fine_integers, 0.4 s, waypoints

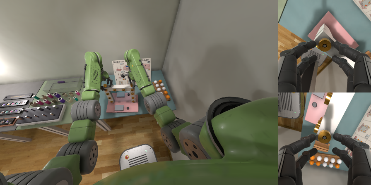R 592 -114 1080, 0 0 -100, 98 18 0, 36, tips 18 -26 147, 18 26 147, -18 26 147, -18 -25 147. L 629 109 1080, 0 0 -100, 46 -89 0, 36, tips 18 26 147, 18 -26 147, -18 -25 147, -18 25 147. Base. Camera 105 -20 1664, 55 -16 -82, -27 -96 0
59204,-11432,107993,-20118,-24107,42,3643,1809,-2614,14677,1842,2630,14710,-1842,2558,14665,-1842,-2546,14654,62938,10900,108002,-30501,-7498,-34,3600,1839,2586,14678,1842,-2615,14693,-1842,-2523,14665,-1842,2539,14665,0,0,0

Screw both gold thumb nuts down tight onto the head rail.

60491,-10361,108038,-6549,-30743,13,3655,1809,-2609,14682,1842,2620,14705,-1842,2519,14674,-1842,-2507,14664,64282,9973,108010,-23552,-20748,14,3607,1839,2578,14681,1842,-2591,14645,-1842,-2511,14678,-1842,2526,14678,22,1,0
